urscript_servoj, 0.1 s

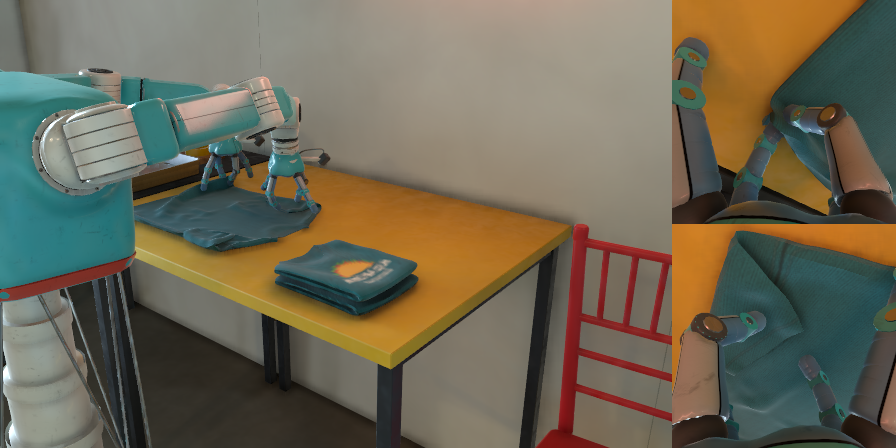R joints 97 11 -98 39 -69 70 46, 594 -15 32, 7 7 -99, -100 3 -7, 43, tips 0 -29 123, 96 0 108, 0 28 123, -91 0 113. L joints 81 37 -76 52 -90 83 -57, 611 245 24, 0 1 -100, 4 -100 -1, 1, tips 0 8 122, 75 0 122, 0 -6 121, -76 0 122. Torso joints 375. Base. Camera -354 -1146 534, 65 67 -36, 71 -70 -1
servoj([1.6877, 0.1919, -1.7136, 0.6876, -1.1962, 1.2132, 0.8015]) # right
rq_move(167) # right
set_thumb([0.000, -0.029, 0.123]) # right
set_index([0.096, 0.000, 0.108]) # right
set_middle([0.000, 0.028, 0.123]) # right
set_ring([-0.091, 0.000, 0.113]) # right
servoj([1.4162, 0.6473, -1.3211, 0.9146, -1.5792, 1.4416, -0.9938]) # left
rq_move(253) # left
set_thumb([0.000, 0.008, 0.122]) # left
set_index([0.075, 0.000, 0.122]) # left
set_middle([0.000, -0.006, 0.121]) # left
set_ring([-0.076, 0.000, 0.122]) # left
set_torso([0.375])
set_base([0.000, 0.000, 0.0000])

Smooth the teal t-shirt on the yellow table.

servoj([1.6836, 0.1824, -1.7086, 0.6565, -1.1942, 1.2145, 0.7808]) # right
rq_move(164) # right
set_index([0.096, 0.000, 0.109]) # right
set_middle([0.000, 0.029, 0.123]) # right
set_ring([-0.095, 0.000, 0.110]) # right
rq_move(255) # left
set_thumb([0.000, 0.001, 0.118]) # left
set_index([0.076, 0.000, 0.122]) # left
set_middle([0.000, 0.003, 0.116]) # left
set_ring([-0.076, 0.000, 0.121]) # left
